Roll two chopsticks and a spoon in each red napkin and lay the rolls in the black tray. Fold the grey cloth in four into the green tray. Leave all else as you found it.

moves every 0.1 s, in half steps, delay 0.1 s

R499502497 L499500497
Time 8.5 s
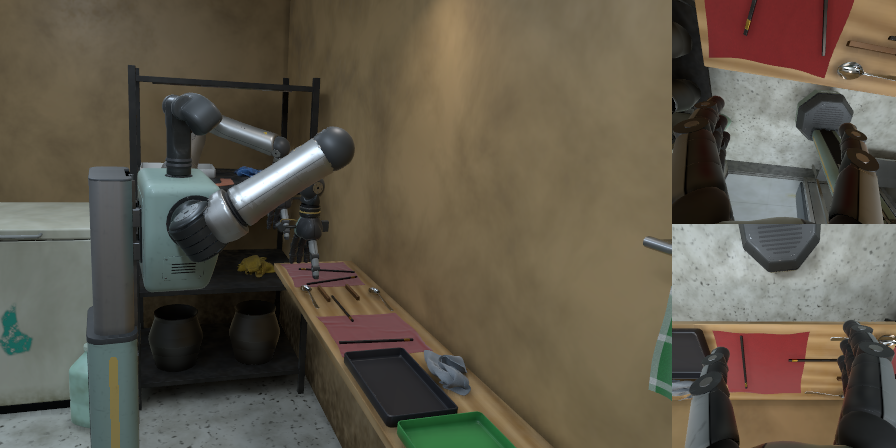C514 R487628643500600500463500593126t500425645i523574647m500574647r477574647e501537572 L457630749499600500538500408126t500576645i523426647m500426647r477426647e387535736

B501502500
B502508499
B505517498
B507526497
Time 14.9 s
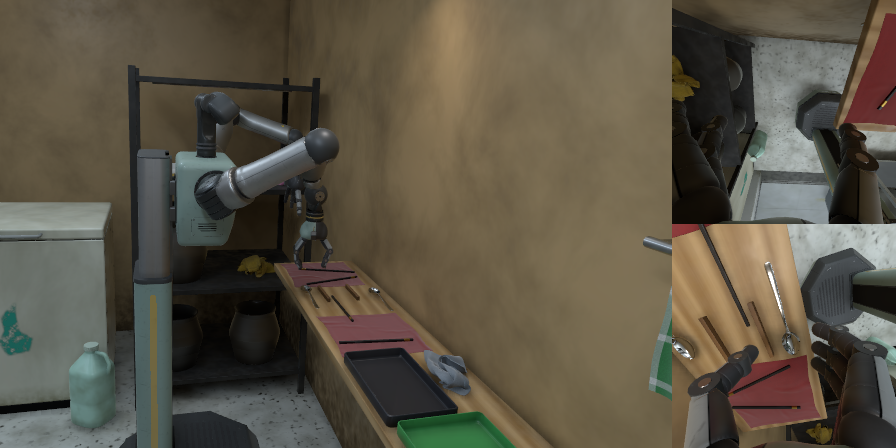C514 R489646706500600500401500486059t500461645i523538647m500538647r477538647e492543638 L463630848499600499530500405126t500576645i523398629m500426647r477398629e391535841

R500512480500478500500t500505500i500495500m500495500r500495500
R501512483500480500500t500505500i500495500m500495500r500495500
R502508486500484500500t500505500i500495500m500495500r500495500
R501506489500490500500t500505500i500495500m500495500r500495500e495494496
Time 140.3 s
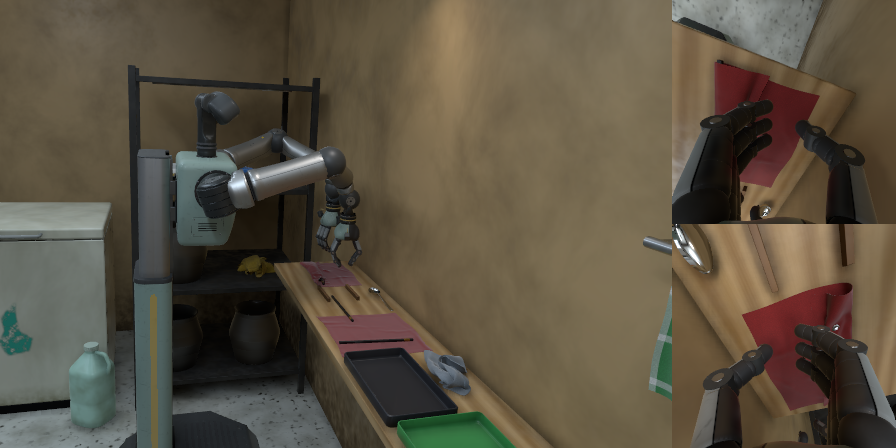C514 R517656752499600500400499495025t500478645i523521646m500521647r477521646e498559684 L503657800499600500584500554026t500522645i523479646m500479646r477479646e442558831

R508508502500496500500 L505508498500506500500
R515516505500490500500 L514516498500512500500
R523522507499484502500 L521522499499514502500
R527526508499482502500 L524526500499516502500
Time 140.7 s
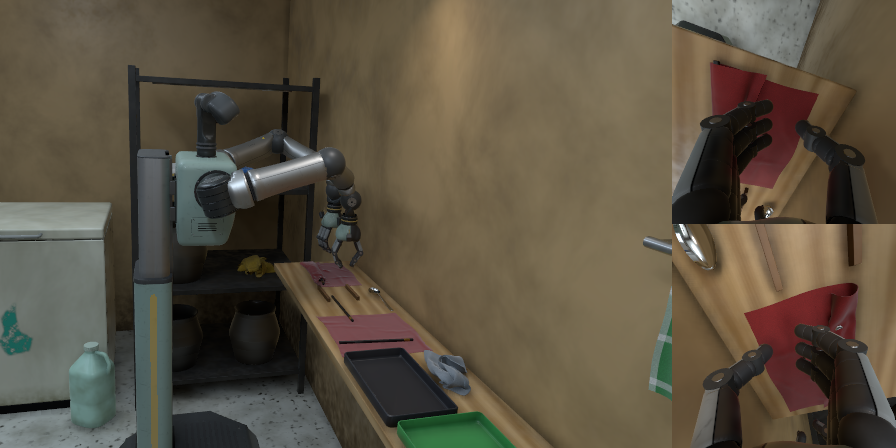C514 R519658753499600500400499491025t500478645i523521646m500521647r477521646e498560685 L505659800499600500586500551026t500522645i523479646m500479646r477479646e443559830

R527526508499482502500 L524526500499518502500
R525526508499482502500 L522526500499518502500
R519524507501486503500 L519524498499514502500
R514522504502490501500 L514522498500512500500
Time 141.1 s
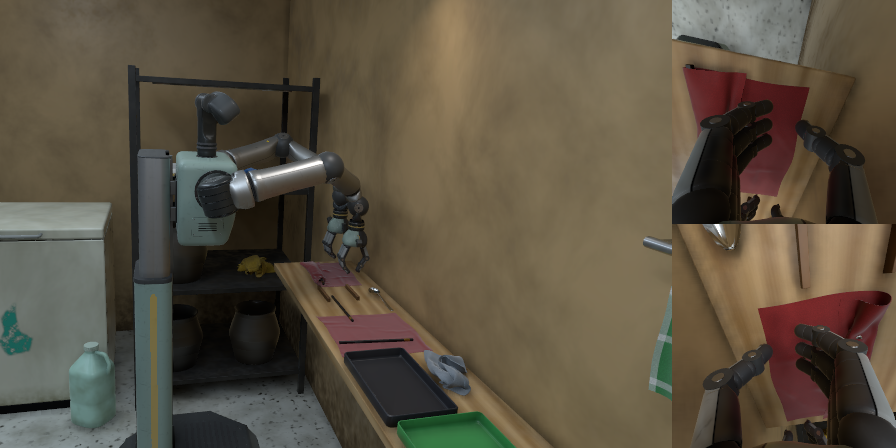C514 R526664755497600499403497476025t500478645i523521646m500521647r477521646e497565692 L511665800497600499593503538026t500522645i523479646m500479646r477479646e449563824

R508520502500492500500 L509520500500508500500
R504518502 L503518499500504500500
R502518501500498500500 L501518498500502500500
R502516501500498500500 L501516498500502500500
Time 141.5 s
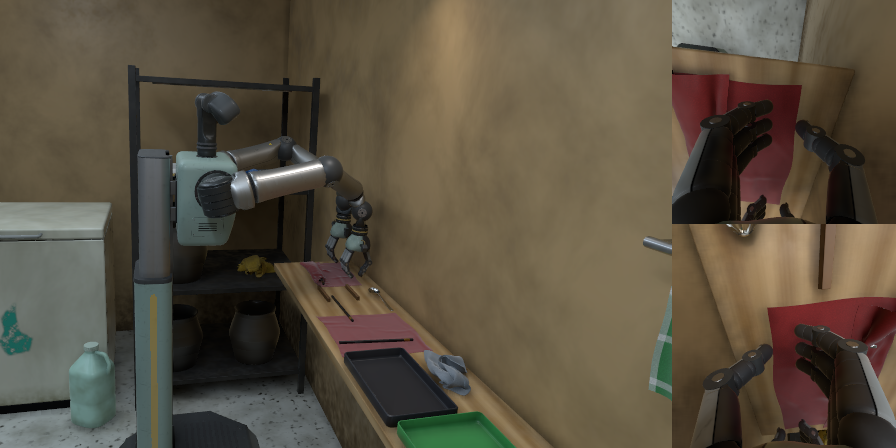C514 R528668756496600499404496471025t500478645i523521646m500521647r477521646e496568695 L513669800496600499594504533026t500522645i523479646m500479646r477479646e451565823

R502516501500498500500 L503516499500502500500
R500516500500498500500 L501514498500502500500
R500512500500498500500 L501512498
R500510500 L501510498
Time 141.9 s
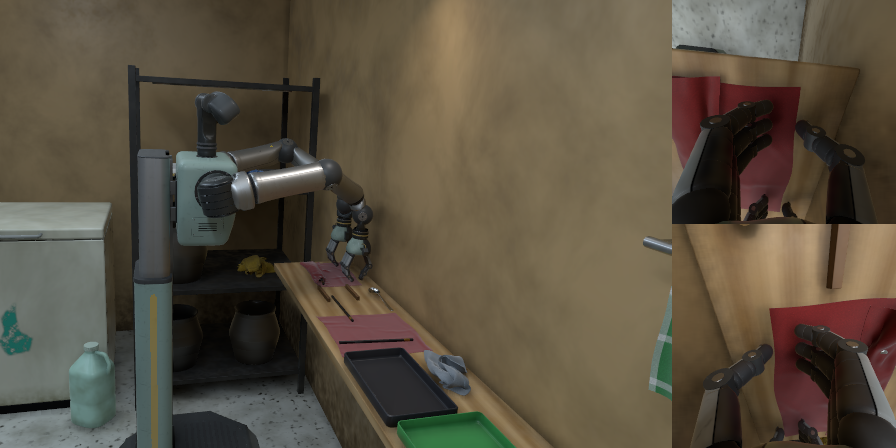C514 R528671756496600498405495470025t500478645i523521646m500521647r477521646e496570696 L513672800496600499595504531026t500522645i523479646m500479646r477479646e452567822

L499506497
hold
Rt500498501
Lt500501500
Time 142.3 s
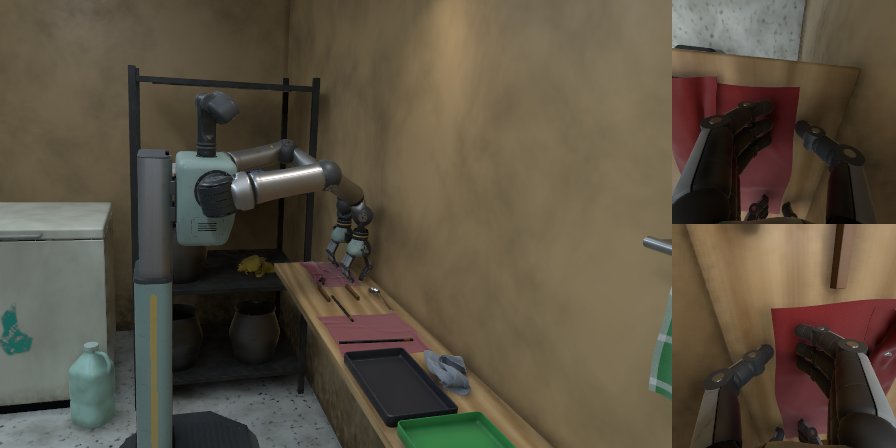C514 R529672756496600499405496469024t500479644i523521646m500521647r477521646e496570697 L514673800496600499595504531025t500522645i523479646m500479646r477479646e453567822

hold
hold
Rt500497501 Lt500502501
hold
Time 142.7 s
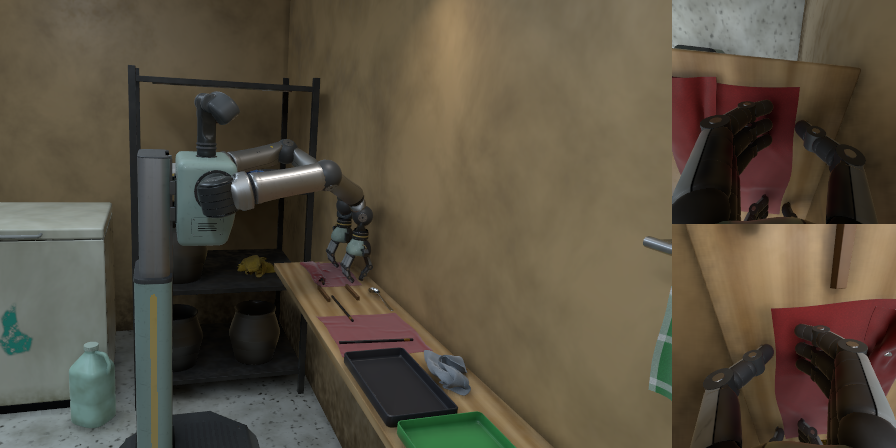C514 R529672756496600499405496470024t500479644i523521646m500521647r477521646e496570697 L514673800496600499595504531026t500522644i523479646m500479646r477479646e453567822

hold
Rt500496501
hold
hold
Lt500502501
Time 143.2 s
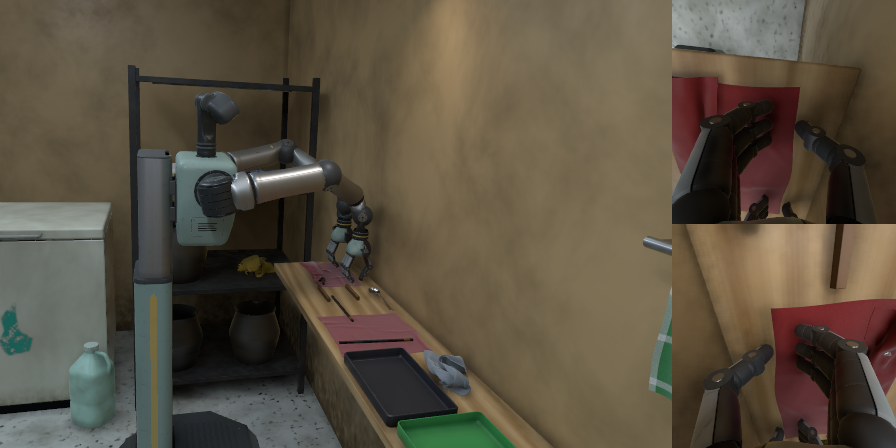C514 R528672756496600499405496470025t500478644i523521646m500521647r477521646e496570697 L514673800496600499595504531026t500522645i523479646m500479646r477479646e453567822

Rt500496502
hold
R496506498t500498501i500501500 Lt500501500
R495506497t500503500i500498500m500498500r500498500 L495506496t500497499i500502500m500502500r500502500
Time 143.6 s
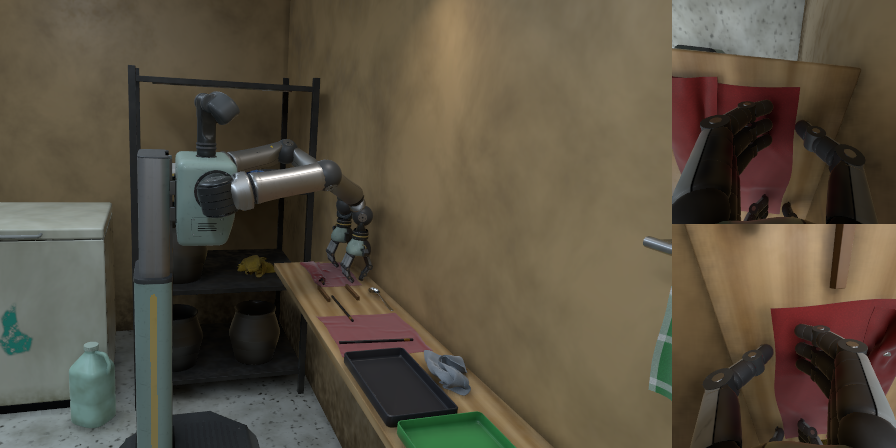C514 R528672756496600499405496470025t500478645i523521646m500521647r477521646e496570696 L514673800496600499595504531026t500522645i523479646m500479646r477479646e453567822

R493506497t500507498i500496499m500496499r500496499 L493506497t500493498i500504499m500503499r500504499
R491506496t500512496i500494498m500494498r500494498 L491504496t500489496i500506498m500505498r500506498
R489506495t500510497i500495499r500495499 L489504495t500491498i500504499m500504499r500504499
R489504495t500509497i500496499m500495499r500495499 L491502496t500492497i500504499m500504499r500504499
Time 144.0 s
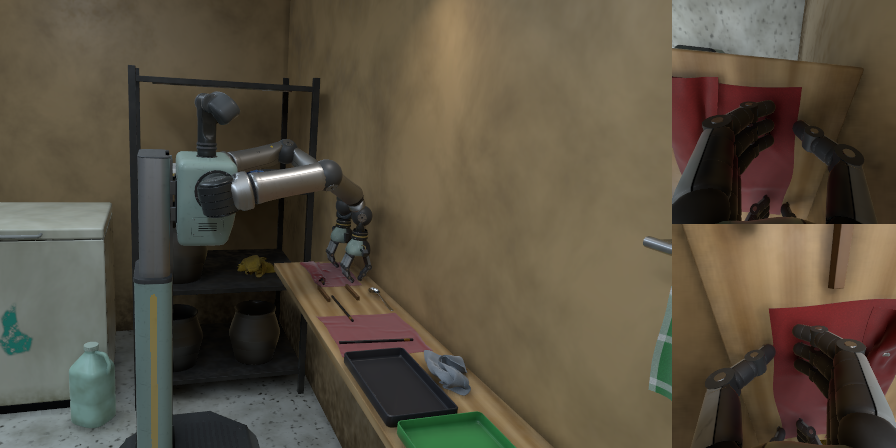C514 R528672756496600499405496469017t500483643i523517645m500517646r477517646e496570696 L513673800496600499595504531018t500517643i523482646m500482645r477483646e452567823

R491502496t500504499i500497500r500497500 L491500496t500494499i500503500m500504500r500503500
R493500497t500505499i500496500m500496500r500497500 L491500496t500495499i500503500m500504500r500503500
R495500497t500504499m500496500r500497500 Li500503500r500503500
R495500497t500504499i500497500r500497500 L496500498t500496499i500503499m500503499r500503499
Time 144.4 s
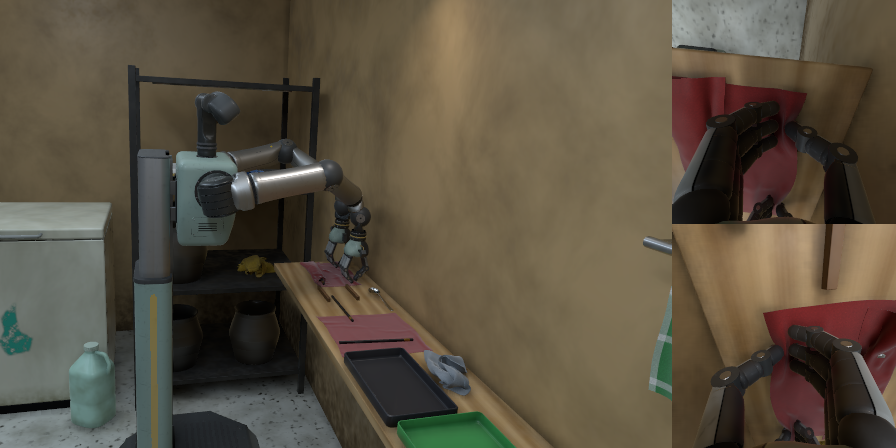C514 R526672756496600498405496469003t500491641i523512645m500512645r477512645e497570695 L511673799496600499595504531004t500509641i523487645m500487645r477487645e451567823

Rt500504499i500497499m500497499r500497499 L496502498i500503499m500503499r500503499
Ri500497499m500497499r500497499 Lt500497500i500503500m500503500r500503500
Rt500503500i500497500
Rr500498500 L498500499t500498500i500502500m500503500r500502500
